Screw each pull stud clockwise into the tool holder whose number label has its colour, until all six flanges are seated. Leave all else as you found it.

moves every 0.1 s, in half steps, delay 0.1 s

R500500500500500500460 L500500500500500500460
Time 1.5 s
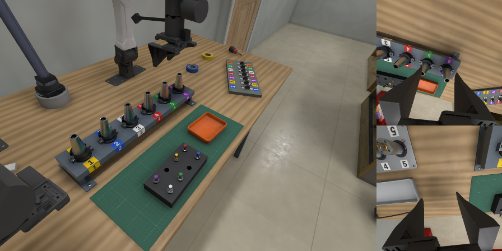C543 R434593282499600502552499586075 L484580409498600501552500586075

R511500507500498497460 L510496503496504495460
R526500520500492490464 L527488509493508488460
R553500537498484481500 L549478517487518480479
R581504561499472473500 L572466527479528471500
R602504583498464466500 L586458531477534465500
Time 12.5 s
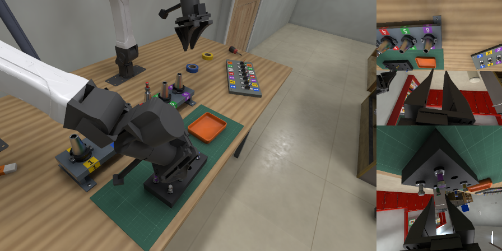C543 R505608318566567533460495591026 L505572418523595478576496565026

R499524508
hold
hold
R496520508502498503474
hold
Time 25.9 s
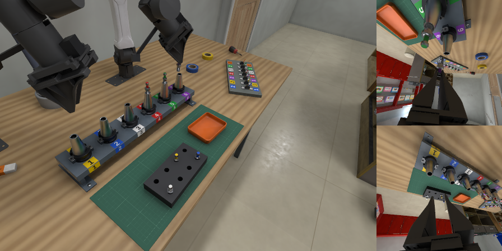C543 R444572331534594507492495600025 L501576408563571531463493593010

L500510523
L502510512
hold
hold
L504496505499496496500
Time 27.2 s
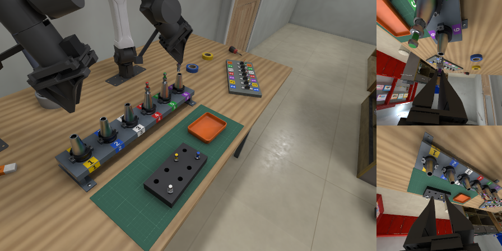C543 R444572331534594507492495600025 L501578410563570533459494591010

L510508503503498500500
hold
L506504501502500499500
L506504501
hold
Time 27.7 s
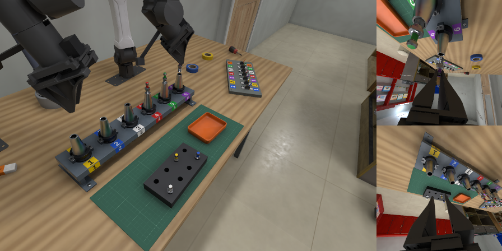C543 R444572331534594507492495600025 L502579411562570534458493591010

L504504502
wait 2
L500506497
L498508494502502499500
L498510494
L498514494
L499510496
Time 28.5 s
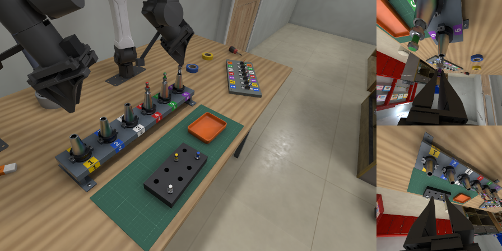C543 R444572331534594507492495600025 L502580410563570534459493591010

L502508499500500497500
L502510499
L499514498
L499514498
L499516498
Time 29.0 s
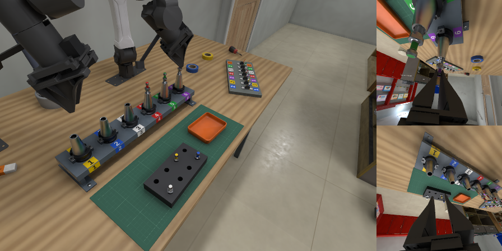C543 R444572331534594507492495600025 L502581410563570534459493591010

hold
hold
R515506490500500497500
R540514486502498493500
R571532474503496490500
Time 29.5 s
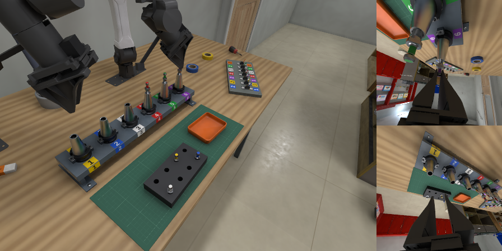C543 R445572330535593507492495600025 L502583410563570534459493591010

R597548464503496490500
R622562451502496486500
R638566442502496483500
R645568435502494480500
R648568436502494480500
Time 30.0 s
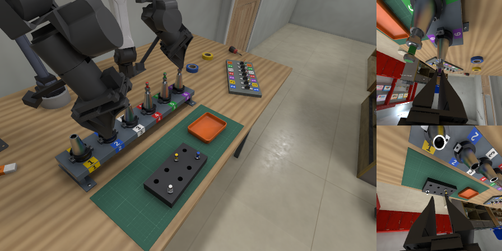C543 R466584322542590510489495599025 L502583410563570534459493591010

R644568437502494480500
R635568441502496480500
R617564448502496483500
R593560457502496486500
R560558470
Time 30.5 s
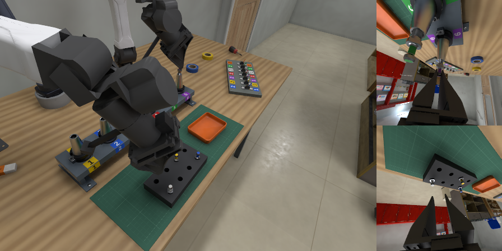C543 R495598310554583513485495599025 L502583410563570534459493591010

R532556482502498496500
R517544489
R508534494
hold
hold
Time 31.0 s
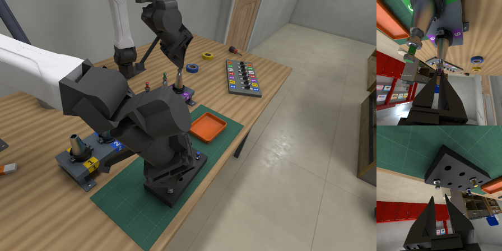C543 R499604308556581513485495599025 L502583410563570534459493591010

hold
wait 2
R498530497
R496544495
R496550495501498504500
R498548497
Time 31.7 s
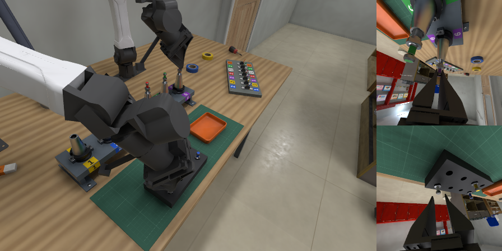C543 R499607308556582513485495599025 L502583410563570534459493591010

R499538498501498502500
R498532497
hold
hold
hold
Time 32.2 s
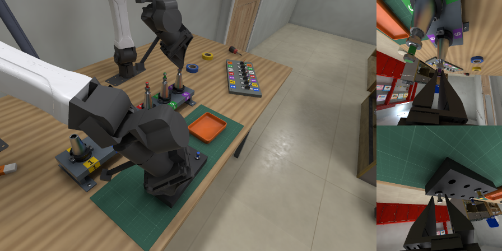C543 R499611308556582513484495599025 L502583410563570534459493591010

R499516498501498502474
hold
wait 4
R500486497499498498500
R503458498499498496500
R503438498
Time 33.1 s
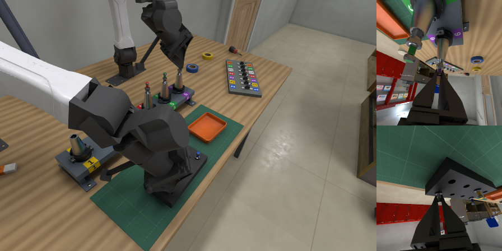C543 R499611308556582514484495599009 L502583410563570534459493591010

R501426502
R491430520500496497500
R474438544500492500500
R459434574498488501500
R443424599497486500500
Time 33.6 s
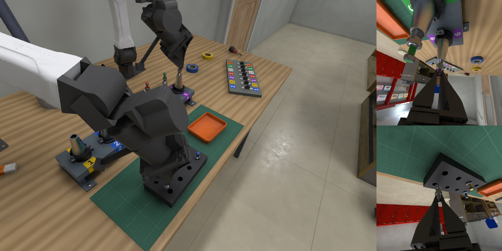C543 R495601313553583516481494598009 L502583410563570534459493591010

R423422615497484500500
R409424621499484498500
R405428622497486500500
R405430622497486500500
R408436616498486501500
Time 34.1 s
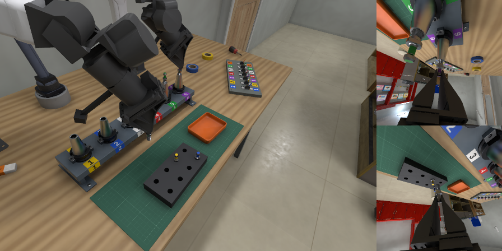C543 R481587336553582521470496595009 L502583410563570534459493591010

R413442605498486501500
R424454588498488501500
R440466569497490500500
R461484547
R477498529499496498500
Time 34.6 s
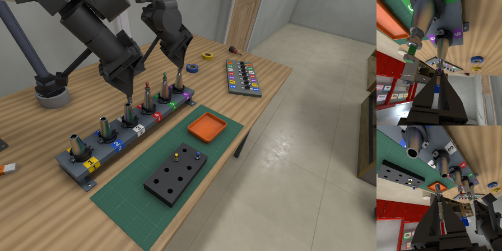C543 R467578356551583525460497592009 L502583410563570534459493591010

R487506516500498497500
R492506506
R497500502
hold
hold
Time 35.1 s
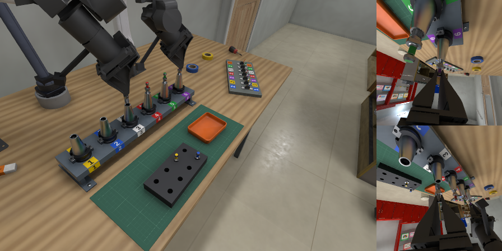C543 R464580359550583526459497591009 L502583410563570534459493591010

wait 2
R499494506
R499496508
R499500508
R499500506
R500500503
R500500503
